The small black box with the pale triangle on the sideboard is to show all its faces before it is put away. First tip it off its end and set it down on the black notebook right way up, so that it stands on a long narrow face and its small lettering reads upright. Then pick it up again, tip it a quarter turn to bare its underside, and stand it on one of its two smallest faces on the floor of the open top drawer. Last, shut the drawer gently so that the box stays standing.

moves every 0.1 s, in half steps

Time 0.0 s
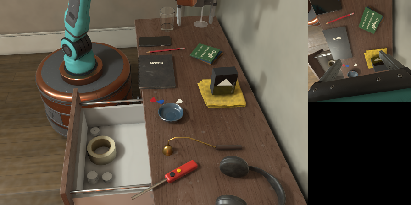C544 R533649515500600500599500510110

R498496502500500500478
R500502494496492496500
R501510482492480490500
R503516470488470484500
R505520464485464480500
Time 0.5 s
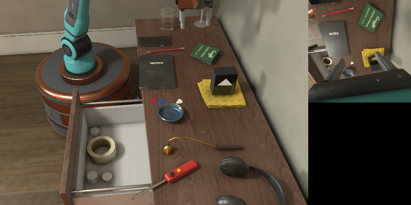C544 R533651511506600496597495522088

R507522464483462478500
R507522464481460479500
R507522462481460479500
R505520462481462479500
R507520464483462478500
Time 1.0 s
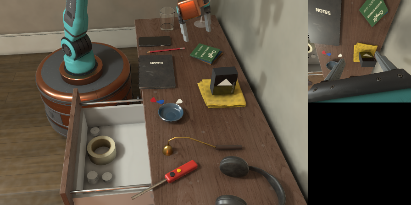C544 R535657503523597488586486550088

R507520464483462478500
R507520464483462478500
R507520466483462478500
R507520466483462478500
R507520466483462480500
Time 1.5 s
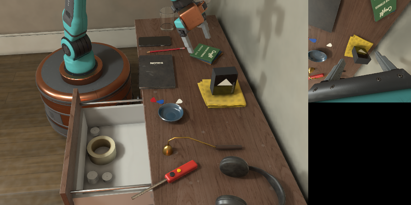C544 R537662496541590486566482573088

R507520466481460481500
R507520466481460479500
R505518466483462478500
R505518468483462478500
R505518468483462478500
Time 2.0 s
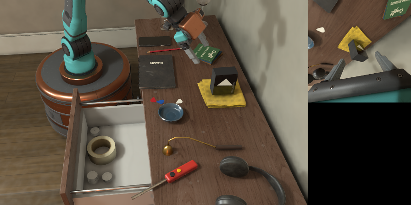C544 R539667488557582490539484591088

R507520470483460478500
R505520468483460478500
R507520468483460478500
R505518468483462478500
R505518470483462478500
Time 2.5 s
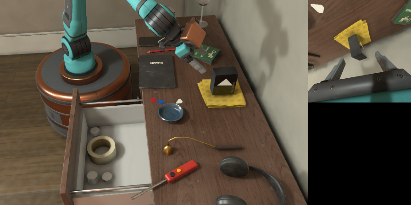C544 R541671481570571499510492599088

R503518472483464480500
R503516474485466482500
R501510482490474486500
hold
R498498498
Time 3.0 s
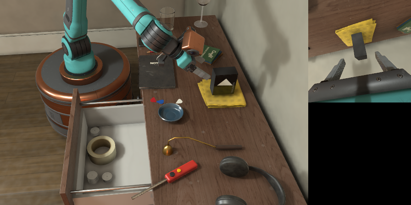C544 R542675477576564508490500600088

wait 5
R498494504
hold
hold
R496496502
hold
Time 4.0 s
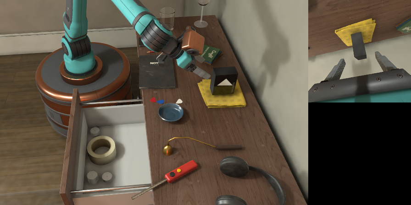C544 R542674477576564508490500600088

hold
R502500502500500500487
R528522503
R556546506500498500500
R580568508
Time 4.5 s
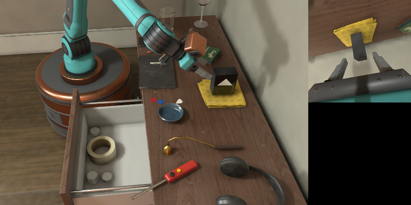C544 R545678477576564508490500599075

R586574507
R578564508
R562550506
R538528505
hold
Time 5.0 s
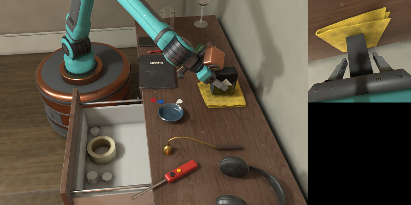C544 R561691478576564509489500599075

hold
R498498502500500500468
hold
hold
hold
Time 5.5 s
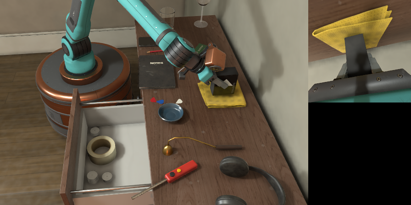C544 R561691479576564509489500599044

R498492502498498500497
R496474502494496506500
R494452504490494516500
R482436509487490526496
R470434515483488535509
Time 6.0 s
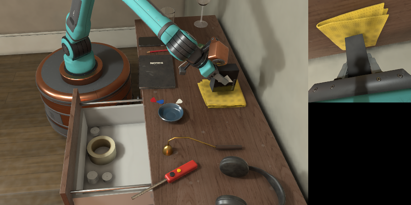C544 R561686479571570508486503599043

R455448523481486537500
R445464530481486537500
R457480523487490526500
R474490513
hold
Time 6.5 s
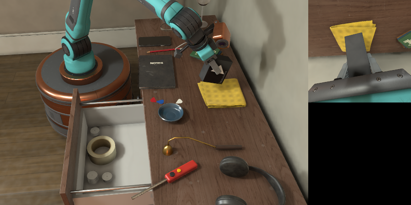C544 R552679483553585505476510597043

hold
R498494504
R498496502500500500497
hold
hold
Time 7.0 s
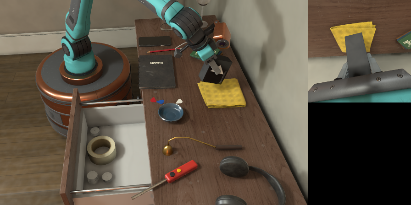C544 R552680483552585505476509597042

hold
R492494504498498502500
R476494513494496510500
R459492525489492520500
R441490536485490530500
R431490542481488537500
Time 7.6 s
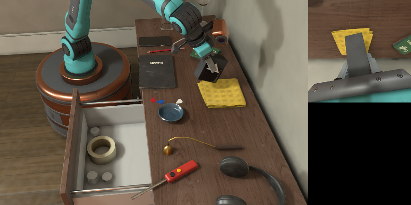C544 R547679486544590502471512595042

R423492542481486541500
R421490544479486543500
R421492544479484543500
R421492544479484543500
R419490544481486543500
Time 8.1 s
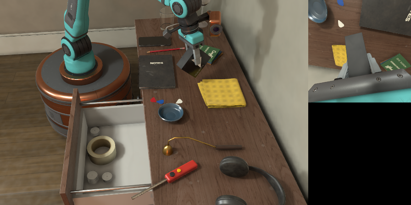C544 R531678495516598491458515589042

R419490546481486545500
R419490544479486543500
R421492546479484543500
R421494544479484543500
R423500544479486545500
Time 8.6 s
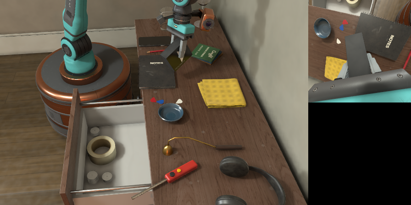C544 R515677504488597477444512582042

R425510542479486545500
R429522540481486543500
R433534538481486543500
R441544534481486541500
R451550527483488537500
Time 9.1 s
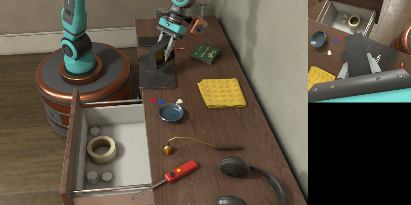C544 R501683512463584461433505574042

R463544521487490528500
R476528513
hold
hold
hold
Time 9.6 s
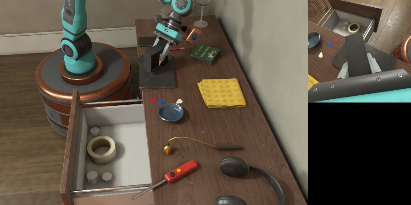C544 R496689514455577455430500571042

hold
R498502502
R498506502
R498510502
R498510502
R498510502
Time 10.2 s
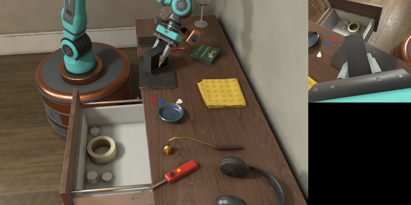C544 R496691514455577455430500571042

R498512502
R498512502
R498512502
R498512502
R498512502
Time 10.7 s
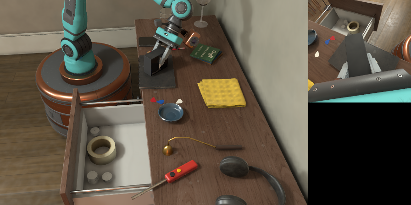C544 R496694515455577455430500571042

R498496502
hold
hold
hold
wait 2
R500498500500500500526
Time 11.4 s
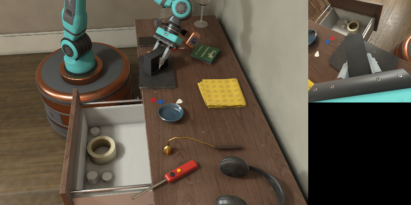C544 R496694515455577455430500571042

hold
hold
R498496502
R500494504498500502520
R515478518490500510500
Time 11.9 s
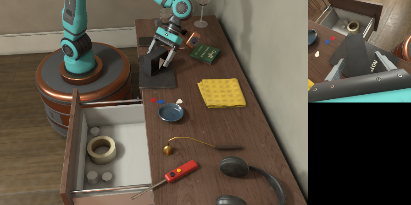C544 R496693515454576455430500571088

R531458535481500519500
R545442549473500527500
R550438555469500529500
R537452541477500523500
hold
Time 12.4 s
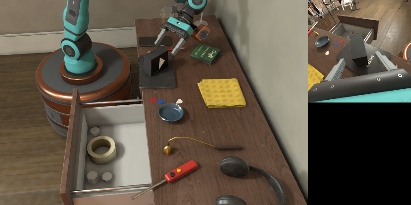C544 R505683523443559443429500571088

hold
hold
hold
R482514487500500500487
R465532469
R453546455
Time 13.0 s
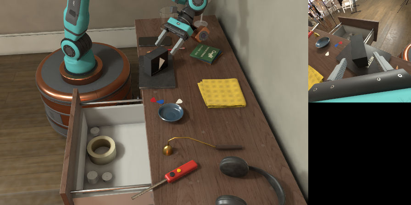C544 R503685522442557442430500571075

R451548455
R455542461498500500500
R463534469
R477520481
hold
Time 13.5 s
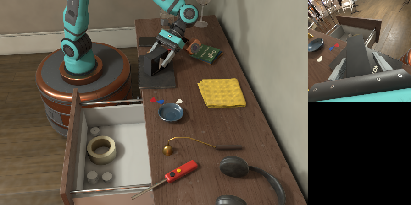C544 R495694513442557442430500571075

R496500500
R496498502500500500465
hold
hold
hold
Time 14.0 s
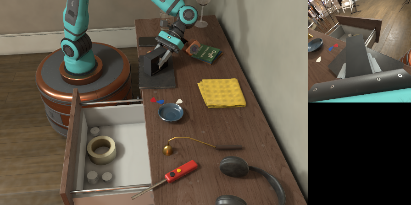C544 R494694513442557442430500571043

R498492502502500500500
R498468500508498496500
R494440494516494490500
R479424481526492483500
R463424463533490479500
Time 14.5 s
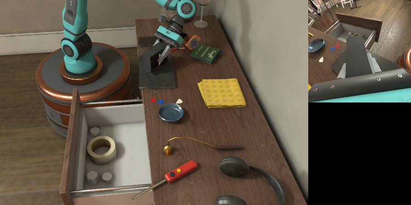C544 R494687512446564445428498569042

R446446444539488477500
R434466428541486477500
R424484418541486477500
R419490414539486477500
R417494412539488477500
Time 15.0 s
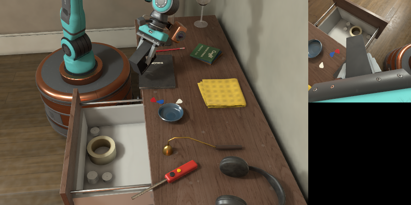C544 R480681497462585464421491560042

R419496412539488477500
R424502416541488477500
R428508420541488475500
R434520426541486475500
R440532432539486477500
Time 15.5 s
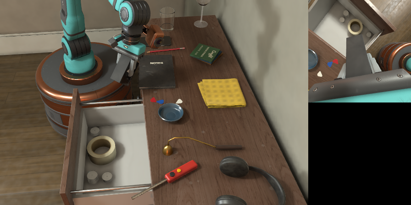C544 R465682480481598489414489550042

R452552441539486477500
R463570451539488477500
R477592463541488477500
R489610474539488479500
R504626486537488479500
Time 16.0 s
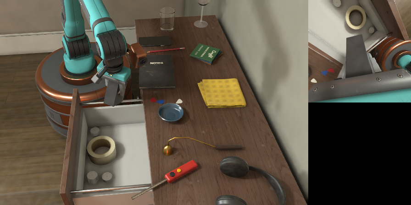C544 R458698469497598518408491538042

R514634496535490481500
R520638503533490481500
R522638505531490481500
R522636505531490481500
R520632505532490483500
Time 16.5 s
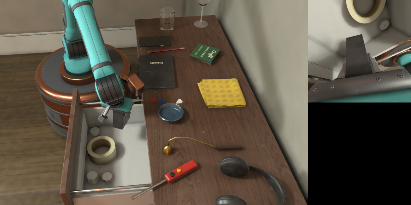C544 R462728469508591541404496529042

R518620505528492485500
R516600506524494487500
R510562504
R504542502510498502500
hold
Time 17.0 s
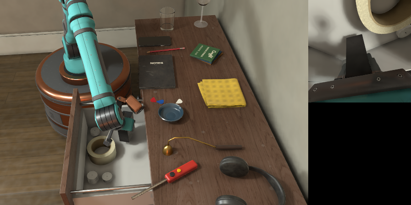C544 R465746469517582554403504524042

R502502504502500508500
hold
hold
R484502506500504510500
R470506509500506510500
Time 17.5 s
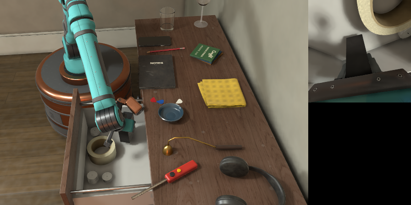C544 R465747470517582555403504525042

R464510509500508510500
R468510507500506506500
R480506505
hold
hold
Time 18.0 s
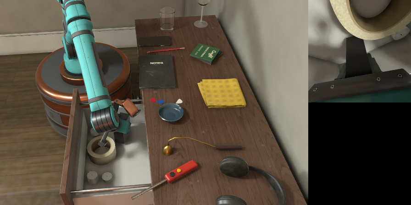C544 R460750471516582554404500529042

hold
hold
R500500502
R500504502500500498500
R498508502
R498510500
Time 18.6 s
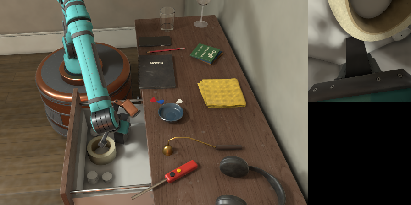C544 R460751471516582554404500529042

R498508500
R498504502500500500523
R498500502
hold
hold
R498494500
